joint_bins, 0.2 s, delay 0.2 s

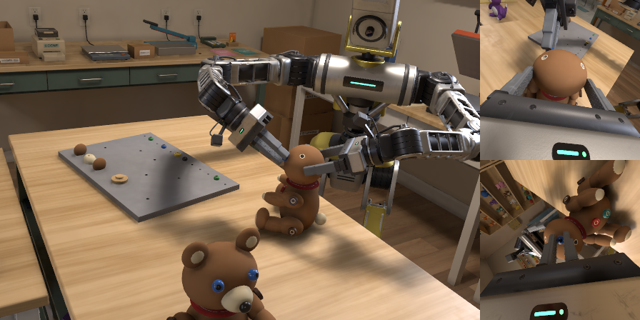R joints 91 43 -87 65 -38 71 36, 564 -148 183, 5 83 -55, -35 -50 -79, 15. L joints 79 18 -71 64 -51 61 -63, 537 -70 172, -9 -90 -42, -100 10 0, 100. Torso joints 358. Base. Camera 1607 17 625, -89 -22 -40, -28 96 8

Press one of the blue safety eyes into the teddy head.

128 128 128 127 128 129 128 0 128 129 128 129 128 127 128 208 128 128 128 128
